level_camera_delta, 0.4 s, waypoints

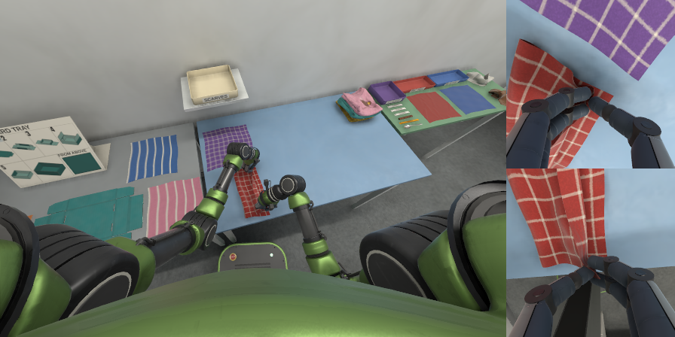R 54 807 233, -8 100 -2, 98 9 20, 0, tips 0 -4 142, 12 5 145, -12 6 145. L -11 849 462, -2 100 -1, 78 2 62, 0, tips 0 6 141, 12 -8 144, -12 -9 144. Base. Camera 1634, 0 88 48, 100 0 0

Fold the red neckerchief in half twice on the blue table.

R500500500t500512494i500490496m500490495 L498501498500497500500t500493498i500506498m500507498 B500500500
